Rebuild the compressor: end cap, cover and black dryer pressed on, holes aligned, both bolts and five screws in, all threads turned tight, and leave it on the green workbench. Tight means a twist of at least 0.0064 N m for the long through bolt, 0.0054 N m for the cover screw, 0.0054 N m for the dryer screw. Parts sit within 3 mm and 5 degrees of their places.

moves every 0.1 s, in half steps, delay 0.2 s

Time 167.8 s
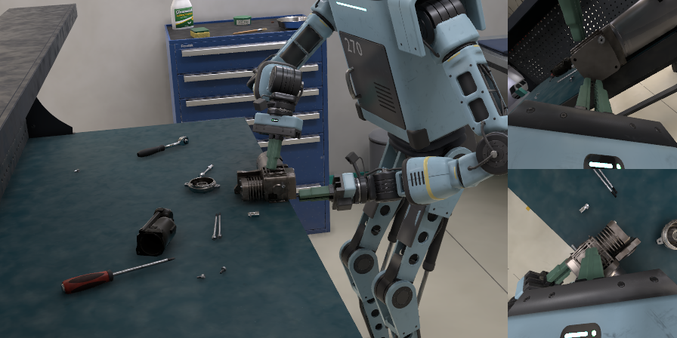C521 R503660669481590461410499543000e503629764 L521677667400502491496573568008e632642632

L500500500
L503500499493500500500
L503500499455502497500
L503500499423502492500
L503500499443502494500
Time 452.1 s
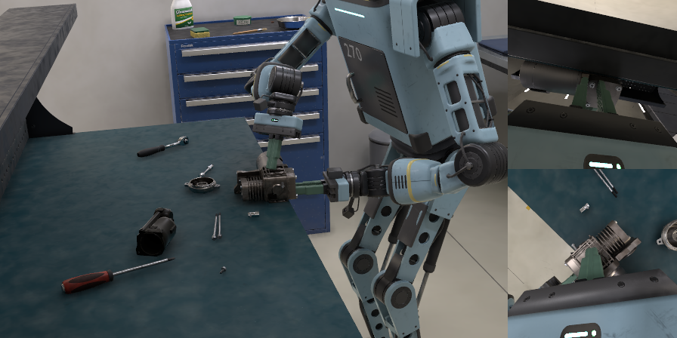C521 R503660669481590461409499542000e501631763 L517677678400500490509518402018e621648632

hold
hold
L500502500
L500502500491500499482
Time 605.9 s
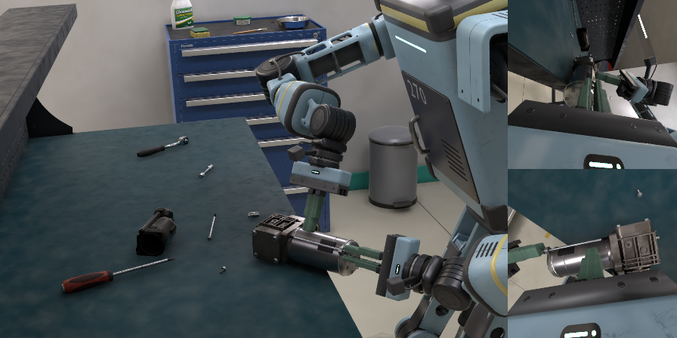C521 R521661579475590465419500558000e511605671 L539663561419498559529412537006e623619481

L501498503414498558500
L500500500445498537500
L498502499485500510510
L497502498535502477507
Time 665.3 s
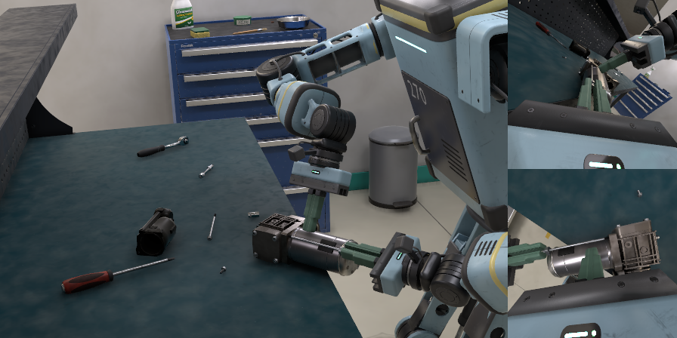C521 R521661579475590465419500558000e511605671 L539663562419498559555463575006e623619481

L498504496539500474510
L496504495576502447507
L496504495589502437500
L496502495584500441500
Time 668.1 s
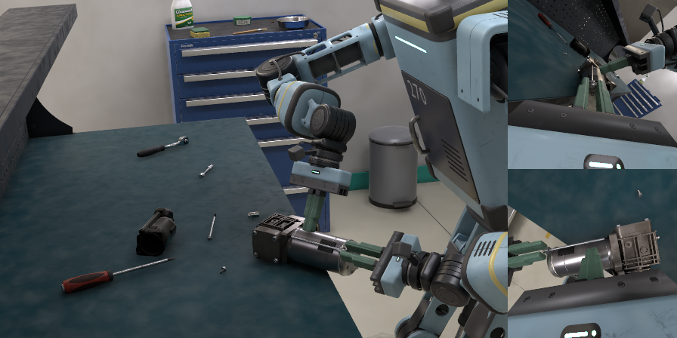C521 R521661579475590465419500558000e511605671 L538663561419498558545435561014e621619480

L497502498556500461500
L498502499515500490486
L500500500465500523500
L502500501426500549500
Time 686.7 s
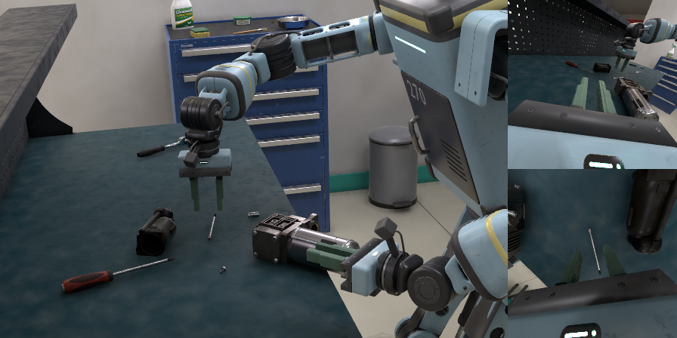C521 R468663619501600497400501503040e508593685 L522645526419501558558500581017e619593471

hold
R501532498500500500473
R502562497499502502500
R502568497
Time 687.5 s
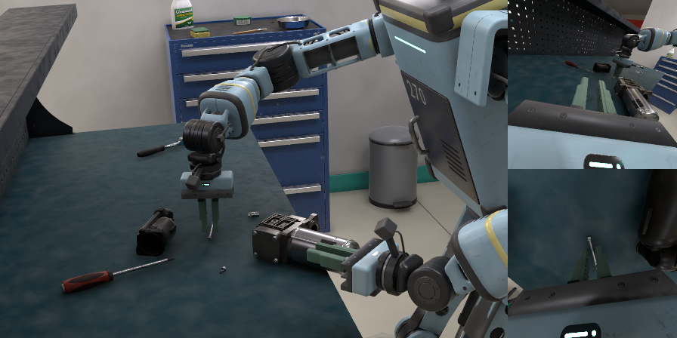C521 R469677619500600497400500504013e509600682 L522645526419501558558500581017e619594471

R500500500
R499504502
R499506502
R500508500
R501508498
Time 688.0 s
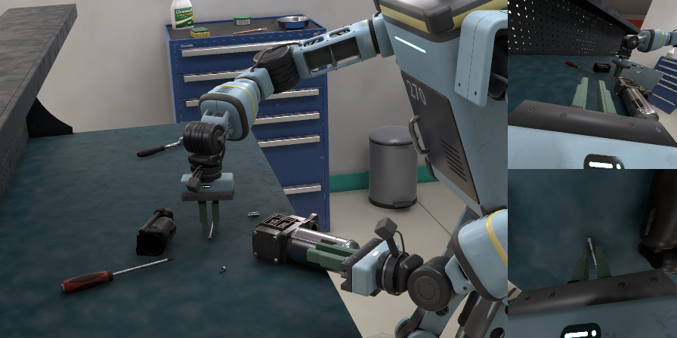C521 R469677619500600497400500504013e509601682 L522645526419501558558500581017e619594471

R502510501
R500508500
R499508502
R500500500
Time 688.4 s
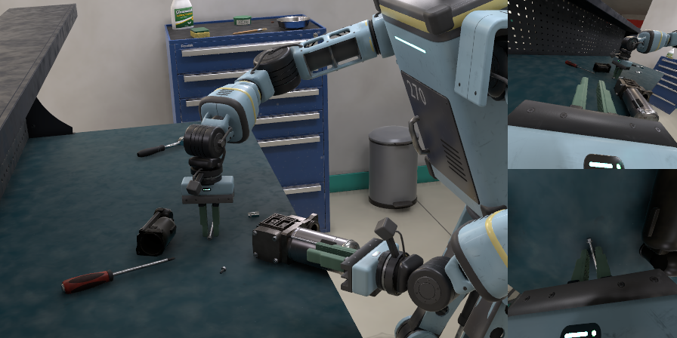C521 R469679619500600497400500504013e510602681 L522645526419501558558500581017e619594471

hold
hold
hold
hold
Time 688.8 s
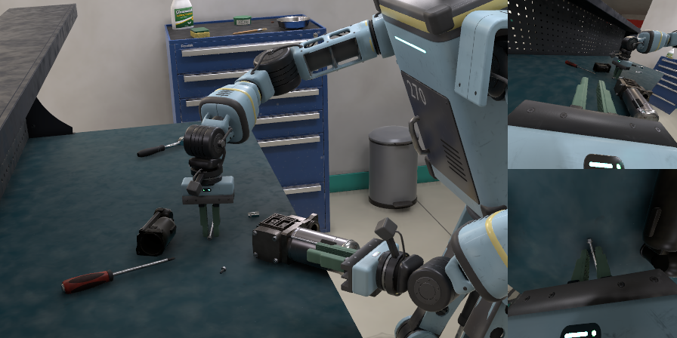C521 R469679619500600497400500504013e510602681 L522645526419501558558500581017e619594471

hold
R499498502
R498496503497500501500
hold
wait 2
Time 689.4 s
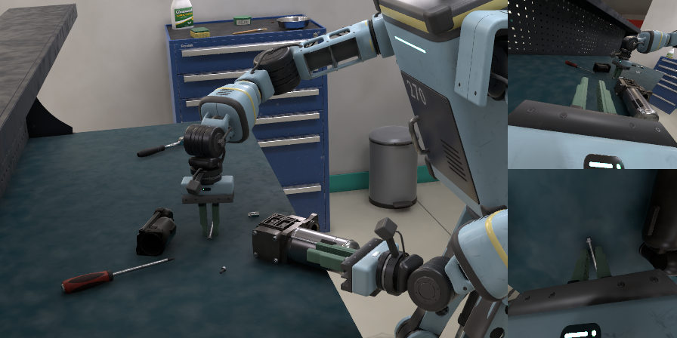C521 R468679619500600496400500504013e510601683 L522645526419501558558500581017e619594471

R501500498500500500487
hold
hold
hold
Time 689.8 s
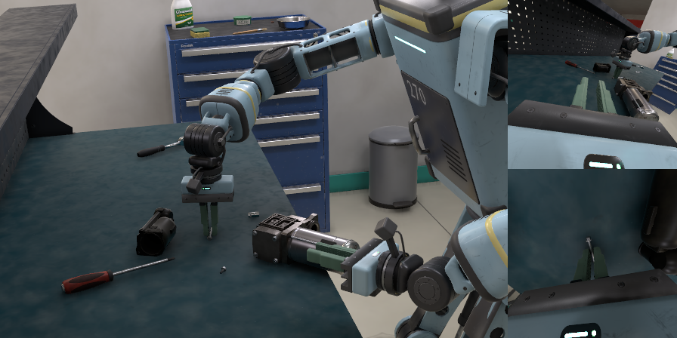C521 R468679619500600496400500504003e510601682 L522645526419501558558500581017e619594471

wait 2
R502466497502498501500 L493496547500498500503
R511434490500490504500 L487492595
R532424475496470511500 L486492613500498500500
R556432461491450518500 L485494610
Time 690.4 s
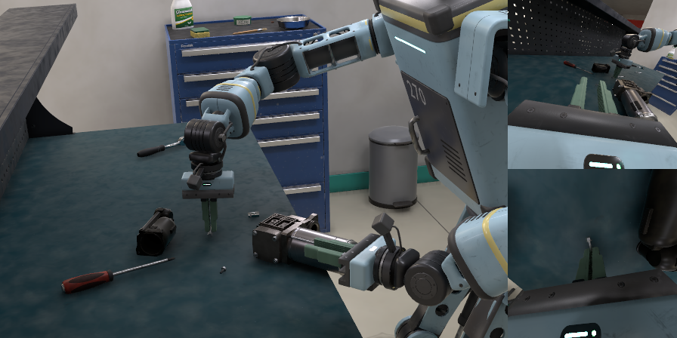C521 R469671618498600496400498500003e509598684 L520644536418500557557500582020e619599472

R562440455490446520500 L487492599500498500500
R556448457490450517500 L489494584
R551456461491456515500 L491496574500498500500
R544462466493462512500 L492494565
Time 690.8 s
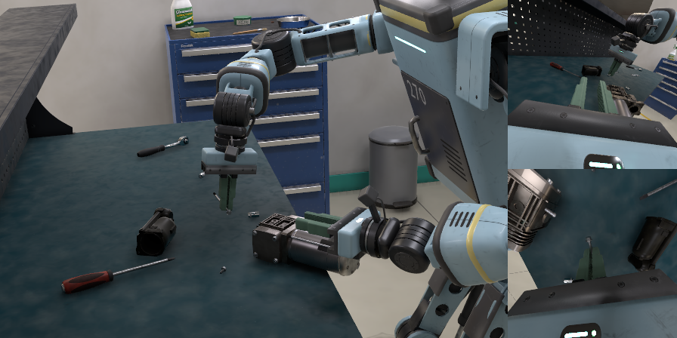C521 R480659610488598488407484468003e508592689 L518643556417500556556500583020e619614477

R538468471494468510500 L495492555
R534470474494470510500 L494494550
R534470474493468512500 L491498550500498500500
R550456463491458515500 L487496572
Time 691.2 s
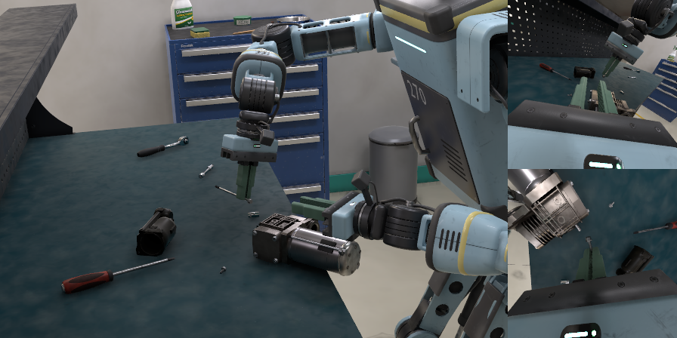C521 R490650602482596477423472443003e508588690 L516641571417500555555500583020e617630488

R565442453490446520500 L487492592500498500500
R549456464492458516500 L491494569
R519484483 L497500528
L501502503498500499500
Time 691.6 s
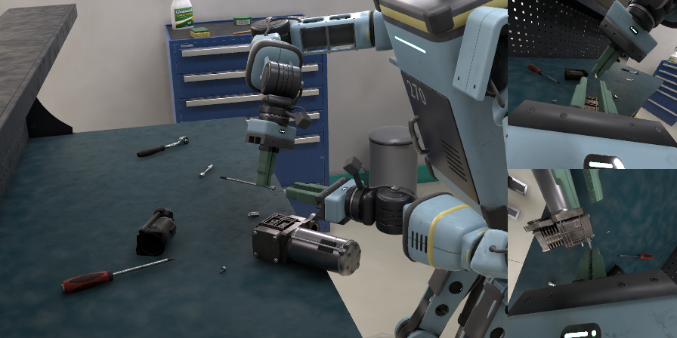C521 R501640594479591465450459424003e507584689 L514640587416500554554500584020e604637494

R500500500
hold
hold
hold
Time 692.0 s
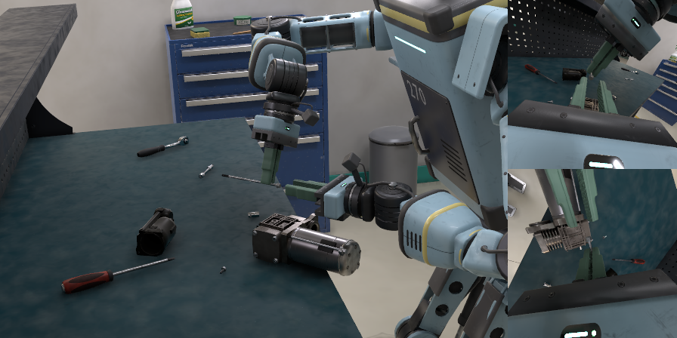C521 R502640593479591464451458423003e507584689 L514640587416500554554500584020e603637494

hold
hold
hold
L498500499
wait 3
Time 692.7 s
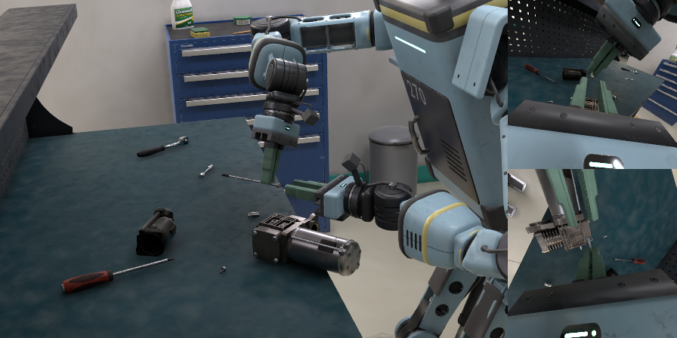C521 R502640593479591464451458423003e507584689 L514640587416500554554500584020e603637494

L491500504
L480500509502500501500
L479500511
L482500510
L485500510
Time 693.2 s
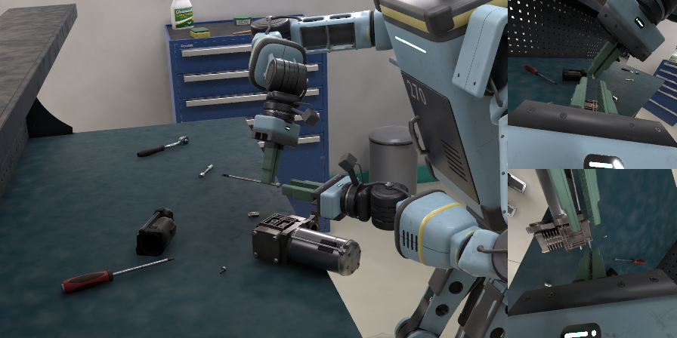C521 R502640593479591464451458423003e507584689 L511640589416500554554499584020e600638495

L486500508
hold
L497500501
hold
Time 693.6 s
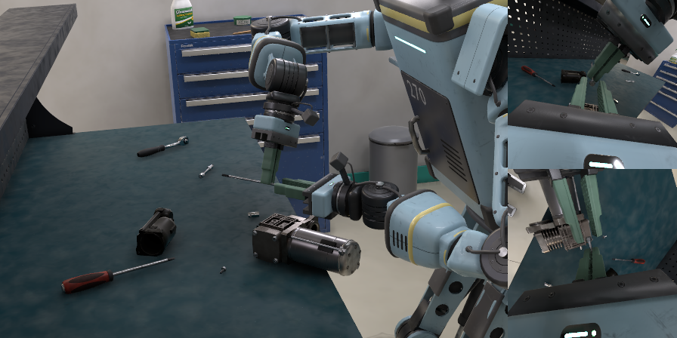C521 R502640593479591464451458423003e507584689 L508640590416500554554500584020e597639497

L500500500499500502479
hold
hold
hold
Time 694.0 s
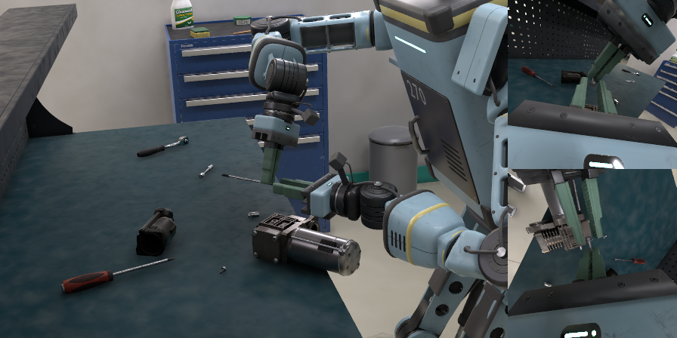C521 R502640593479591464451458423003e507584689 L508640590416499554554500584012e598639497

hold
hold
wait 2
R502500501500498500513
hold
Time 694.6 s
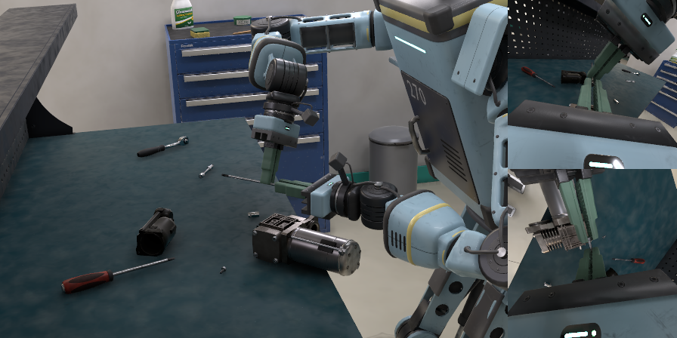C521 R502640593479591464451458424003e507584689 L508640591416499554554500584006e598639497

R500500500
hold
R501490503
R506474510
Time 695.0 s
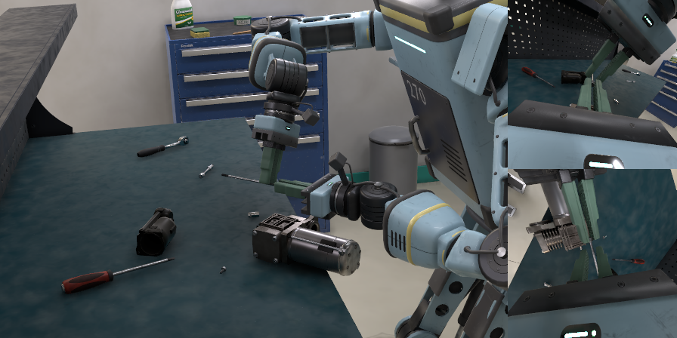C521 R502640593479591464451458423016e507584689 L508640590416499554554500584006e598639497

R509466512499506497484e500474512
R511470509498514496500
R511482504498512496500 L523500493511500493500
R504492500498506496500 L563500477533502480500
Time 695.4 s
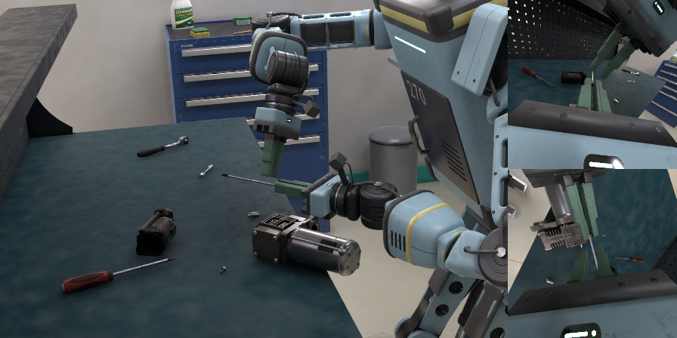C521 R503634595479591464448458425004e507580691 L508640590416499554554500584006e598639497

L587500471552502468500
R502500501500500500500 L592498475565502462500
L583498482569502459500
L572502485563502461500
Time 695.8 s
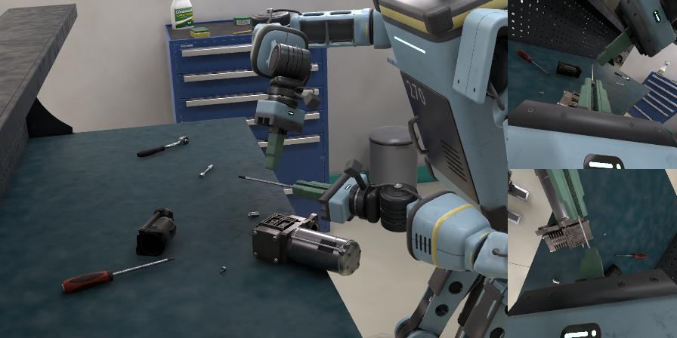C521 R504632595479591464444458428000e507580692 L522640585416500554551467579006e618638495

R498500499 L564504487559500463500e613490537
L562508486559500463500e624492562
L562510486559502463500
R504504498499506497500 L563512484560502461500
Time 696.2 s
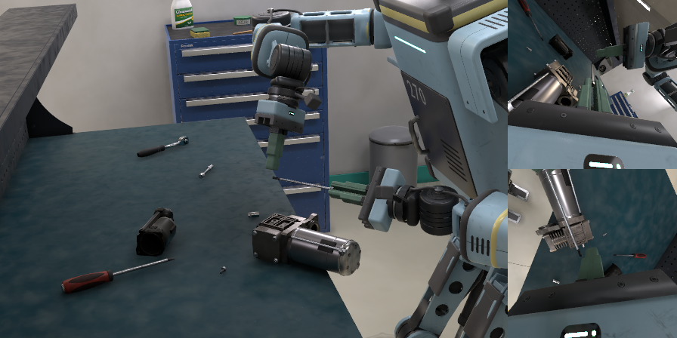C521 R504633596479591464445458428000e508580692 L536640582416499555537426556006e638636499

R513510489493530489500 L568514480568500457500
R526522480486556480500 L570518477574500454500
R533532473482572475500 L568518476577502453500
R534540467480580472500 L563518477577502453500
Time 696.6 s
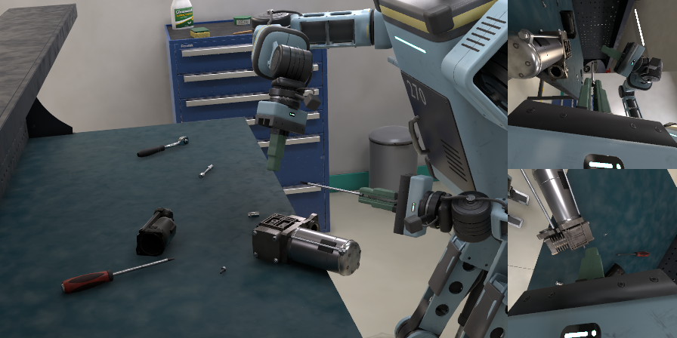C521 R506634594479591464432460439000e507584689 L552643577417500555504400506006e670627520

R535544465479584469500 L558518477575502452500
R536544468479584469500e511560458 L555520475575502452500
R536542468479584469500 L549522473575502452500
R533546468481580470500 L544526473575502452500
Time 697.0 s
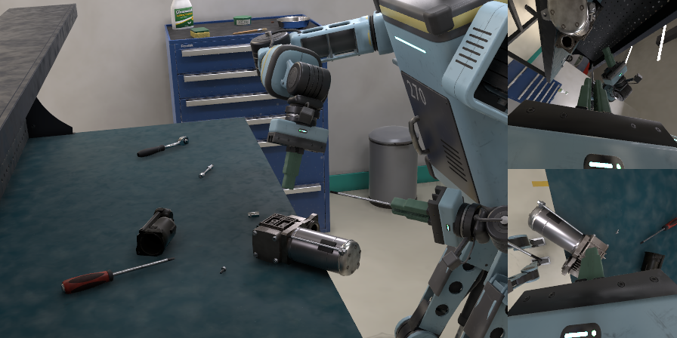C521 R514643587477590464403474496000e508597680 L566647572417499556468419451006e679614520

R530560474483568474500 L538532471575504452500
R521562480488552481500 L534534471576504450500
R513540489493528491500 L529536471576502450500
R504512498497508498500 L526538469574502451500
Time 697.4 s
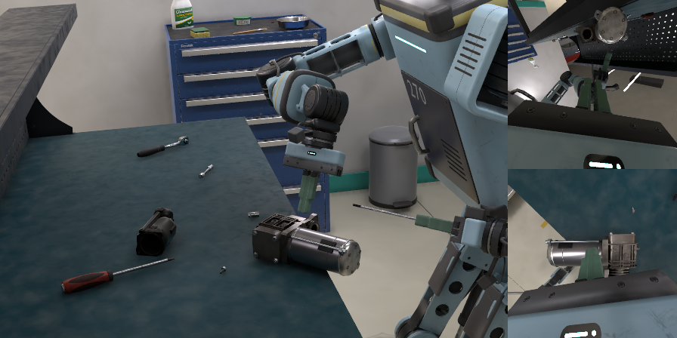C521 R520653581476591465412495547000e512609674 L574652566418499557447467422006e678608514

L521540468574502451500
L517544468576502450500
L512546468576504450500
L511550467574504451500
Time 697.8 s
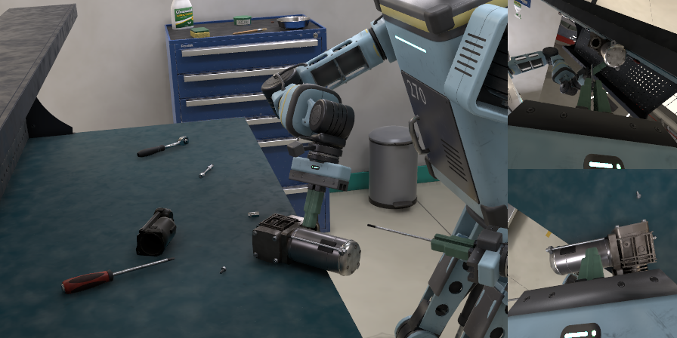C521 R521658580476591465418500557000e515614673 L581662559418499557448543426006e669606500

L511552467575502449500
L506552471571502451500
L484544488559504460500
L469532505544502470500
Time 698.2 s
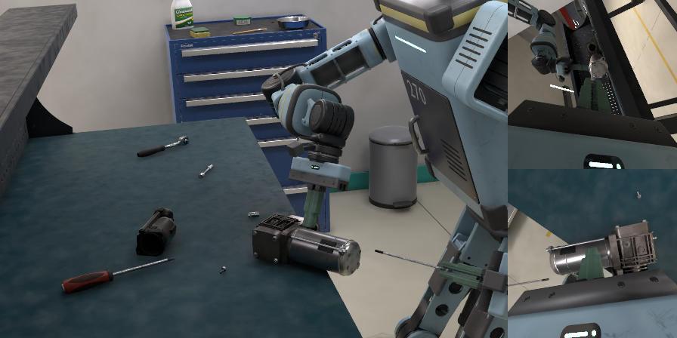C521 R521658580476591465418500557000e514614673 L583673551419499558475591467006e659610492

L477516507524500484500
hold
hold
hold
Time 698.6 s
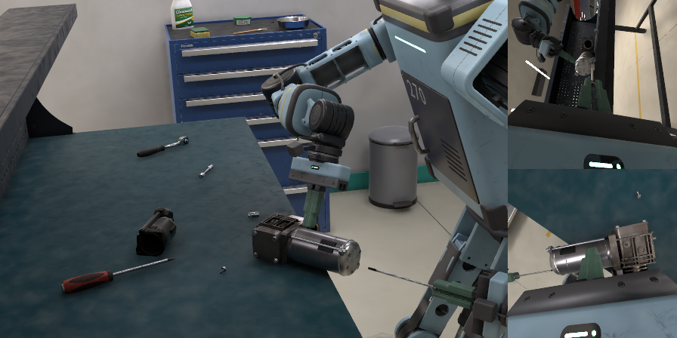C521 R521658580476591465418500557000e514614673 L579679551419498558493599493006e655615492

R500502500
R500506500
R500512500
R500514500
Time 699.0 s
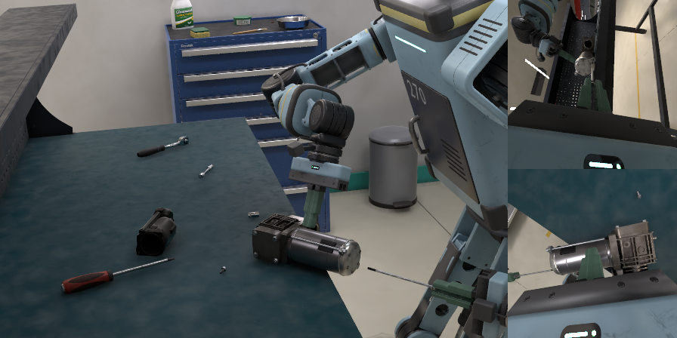C521 R521659580476591465418500557000e515614673 L579679551419498558493599493006e655615492

R500514500
R500514500
R500516500
R500520500
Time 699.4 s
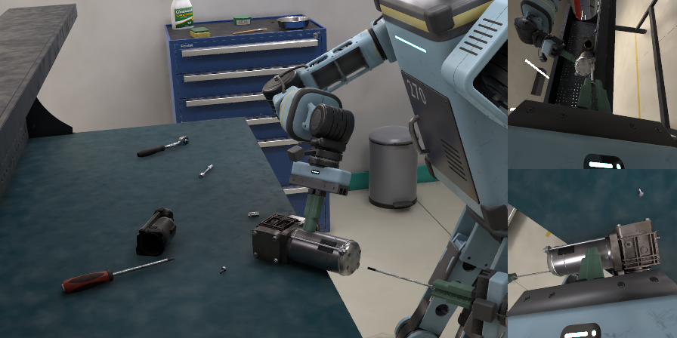C521 R521661580476590465418500557000e515615673 L579679551419498558492599492006e655615492

hold
hold
L494502506
R500522500 L491504511498502499500
L489504514
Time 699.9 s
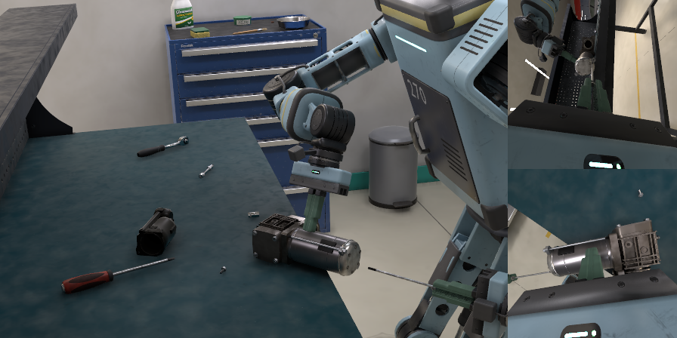C521 R521661580475590464418500557000e515615673 L579679551419498558493599492006e655615492

R500520500 L490502513
L493502508
hold
hold
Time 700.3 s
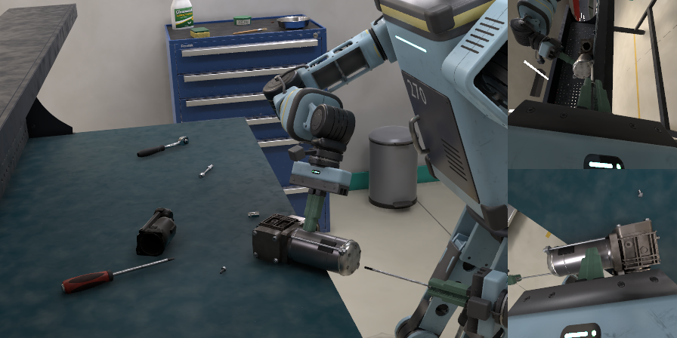C521 R521661580475590464418500557000e515615673 L578679554419499559493599492006e654617493

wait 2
L496498500
L493498500
L490498501
L489500503
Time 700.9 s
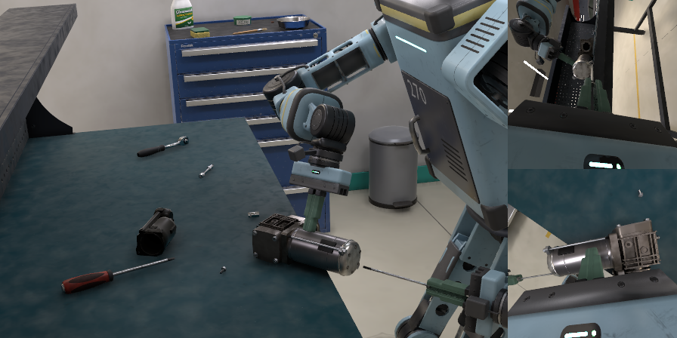C521 R521661580475590464418500557000e515615673 L577679555419499559493599492006e654617493

L490500506
L490500506498498499500
L490500506
L498500499500500500500
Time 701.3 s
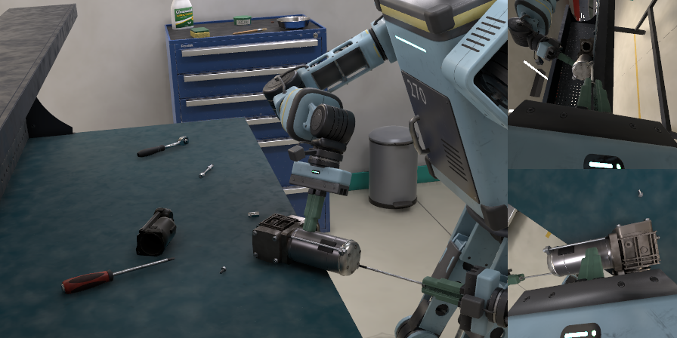C521 R521661580475590464418500557000e515615673 L575679556419500559493599491006e654618493

hold
hold
hold
hold
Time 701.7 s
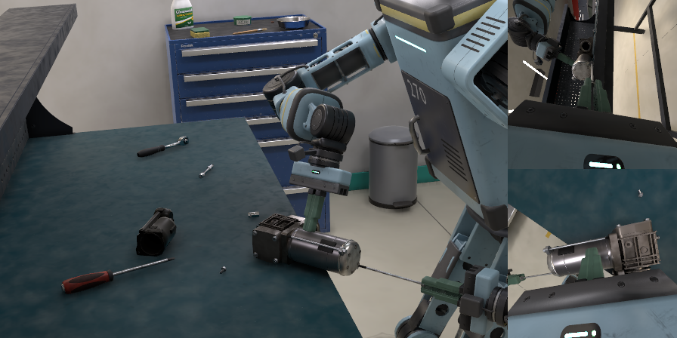C521 R521661580475590464418500557000e515615673 L575679556419500559493599491006e654618493

hold
L503500495
L508500491
L507500492
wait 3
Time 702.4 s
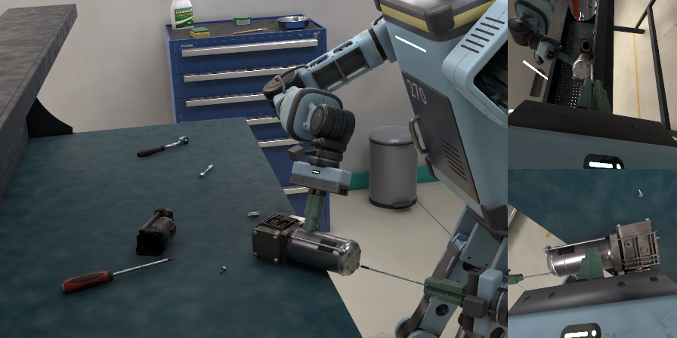C521 R521661580475590464418500557000e515615673 L576679555419500559493599491006e654617493

hold
L497502501500502500500
L496502502500506500500
L495502501501506498500
L492500502
L491500504
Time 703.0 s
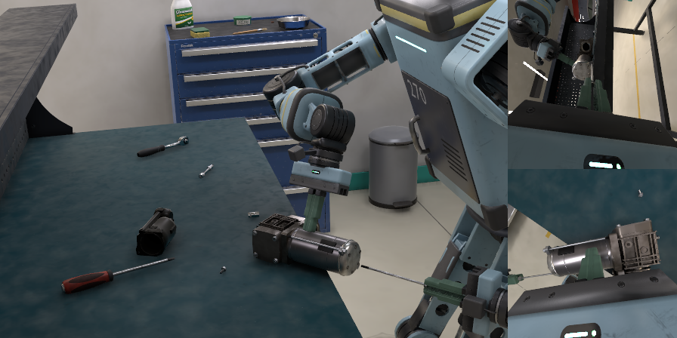C521 R521661580475590464418500557000e515615673 L576679555421500561493599491006e653617492

L490500506502500501500
L490500506
L498500499500500500500
R500520500
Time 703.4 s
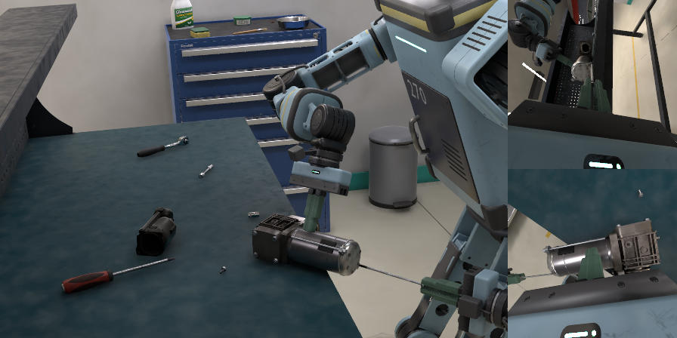C521 R521661580475590464418500557000e515615673 L575680556421500561493599492006e653618492

hold
hold
hold
hold
L505500496
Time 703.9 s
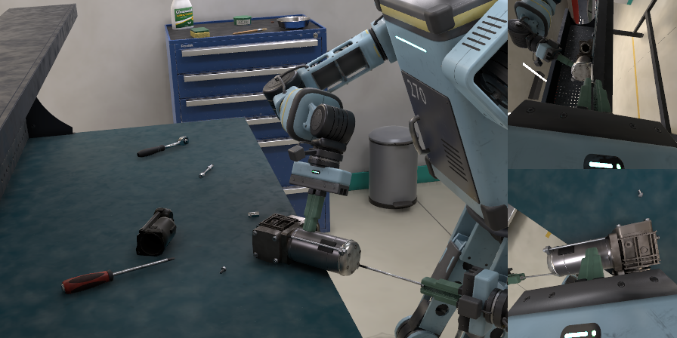C521 R521661580475590464418500557000e515615673 L575680556421500561493599492006e652618492

L510500492
hold
hold
hold
hold
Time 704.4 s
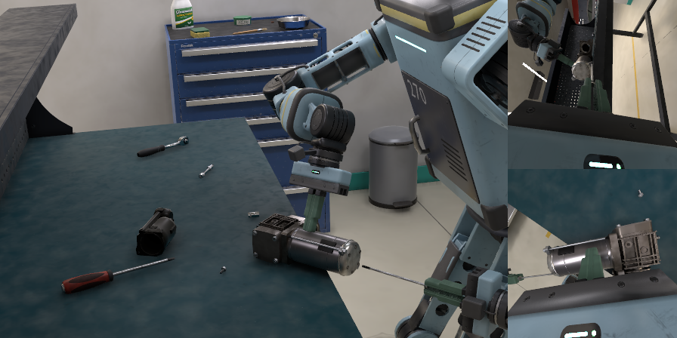C521 R521661580475590464418500557000e515615673 L576680555421500561493599492006e653617492

hold
L498500499500498500500
L497500501500494500500
L493500503
L492500505499498502500
L491500504
